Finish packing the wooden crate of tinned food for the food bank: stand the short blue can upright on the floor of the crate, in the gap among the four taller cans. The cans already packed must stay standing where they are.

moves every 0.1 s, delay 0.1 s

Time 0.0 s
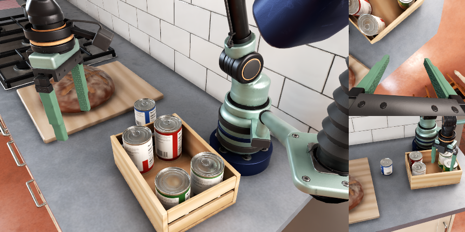C535 R454580355501600500481500402080

hold
R501504504500502500500
R503510510500506500500
R506516523500509500500
R509521536500511500500
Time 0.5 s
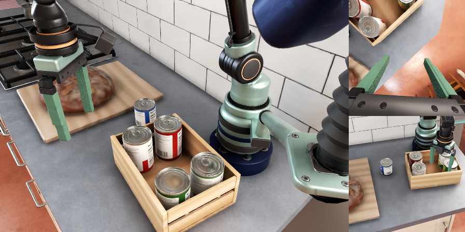C535 R455582358501600500476500403080

R511522545500512500500
R512520548500513500500
R513517550500513500500
R513515551500513500500
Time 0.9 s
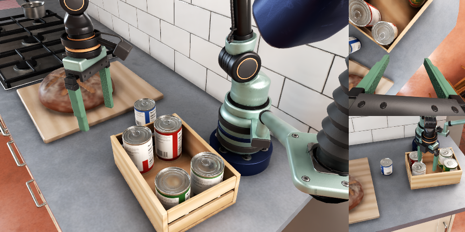C535 R460591377500600500459500409080

R513514551500512500500
R512514551500512499500
R512514550500512499500
R513514550500513500500
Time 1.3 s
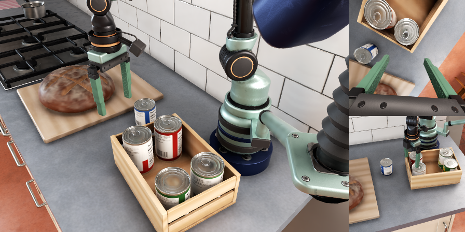C535 R465597398501600500444501417080

R513514551500513500500
R513515551500512500500
R512517550500512500500
R512519550500513500500
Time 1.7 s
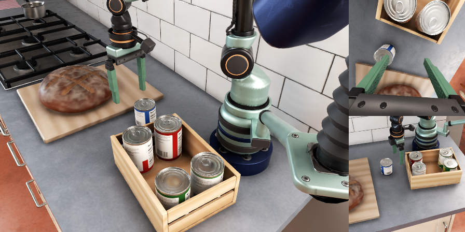C535 R471604418501600500430500429080

R511522546500513500500
R510525539500512500500
R507524528500511500500
R503519515500509500500
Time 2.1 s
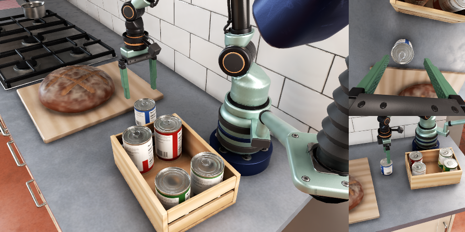C535 R476613435501600500418501443080

R501512506500506500500
hold
hold
R499500499
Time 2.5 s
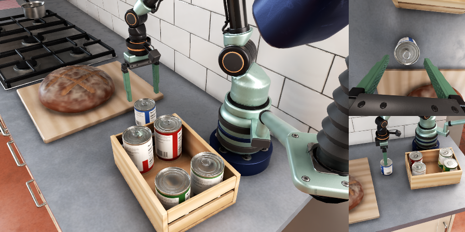C535 R476617438501600499414501449080

R500504499
R501509498
R502517498
R501525499
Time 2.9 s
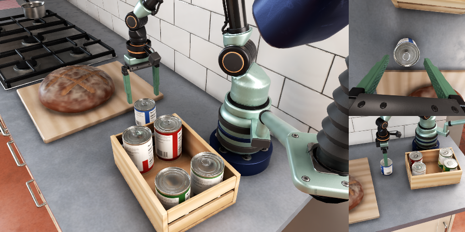C535 R477620437501600500414501449080

R501529499
R500528500
R500523500
R500518500
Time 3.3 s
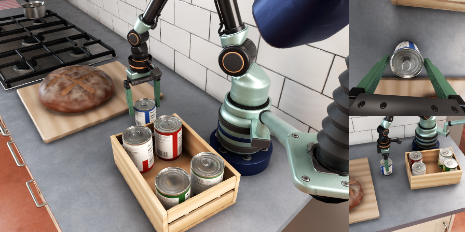C535 R477631437501600499414501449080

R500512500
R500508500500501500460
R500504500500501500460
R499502500500500501460
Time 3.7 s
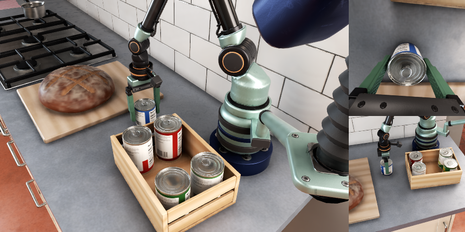C535 R477636437501600499414501449067

R499501500500500501490
R499501500500500501490
R499501500500500500490
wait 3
R500492500
R500482500
R500466499
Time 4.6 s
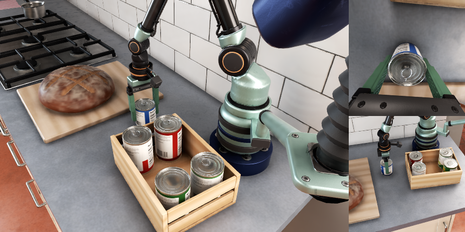C535 R477635437501600499414501449067

R500453496
R502449488
R504453480
R507459471500500500500
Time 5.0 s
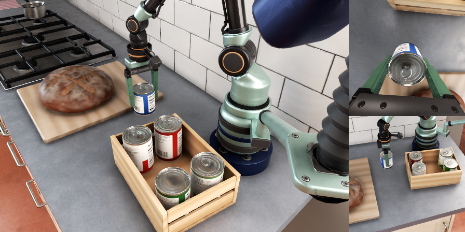C535 R477618435501600500414500449067

R508466466
R508477469
R506488478
R503495489
